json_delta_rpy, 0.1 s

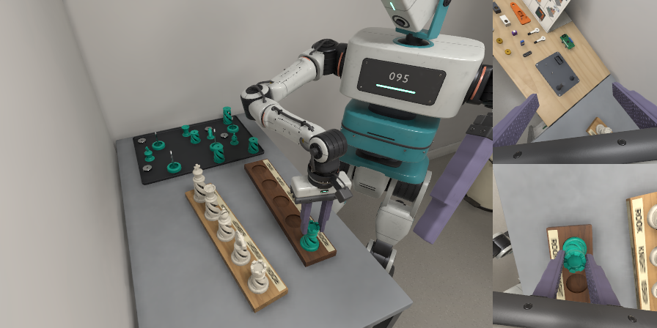R 492 -60 892, 0 0 -100, 67 -74 0, 35. L 700 186 1221, 55 -14 -82, 38 -84 40, 128. Camera 1008 80 1506, -65 -44 -62, -55 84 -1

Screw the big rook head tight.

{"right": {"rotation": {"roll": 0.0, "pitch": 0.0, "yaw": -11.7}, "grip": 0.00}}
